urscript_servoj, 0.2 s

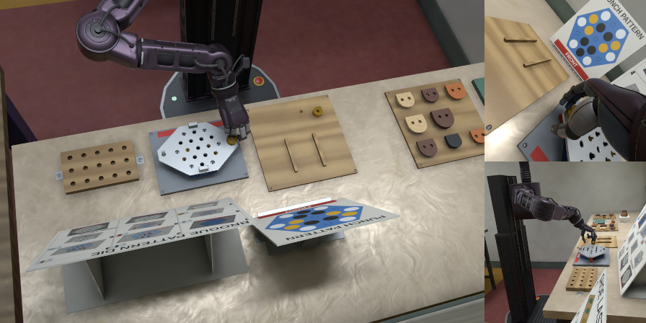R joints 75 54 -100 131 33 -68 77, 432 -118 863, 0 0 -100, 97 23 0, 33, tips 13 17 104, 20 62 105, 6 62 105, -8 34 55, -18 33 50. Torso joints 644. Base. Camera 964 -362 1908, -38 20 -90, 29 95 9
servoj([1.3144, 0.9430, -1.7410, 2.2785, 0.5676, -1.1786, 1.3423])
rq_move(152)
set_thumb([0.013, 0.017, 0.104])
set_index([0.020, 0.062, 0.105])
set_middle([0.006, 0.062, 0.105])
set_ring([-0.008, 0.034, 0.055])
set_little([-0.018, 0.033, 0.050])
set_torso([0.644])
set_base([0.000, 0.000, 0.0000])

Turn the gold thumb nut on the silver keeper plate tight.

servoj([1.3239, 0.9893, -1.7395, 2.2355, 0.5979, -1.1079, 1.2809])
set_middle([0.005, 0.062, 0.105])
set_ring([-0.009, 0.034, 0.054])
set_base([0.000, 0.000, 0.0004])
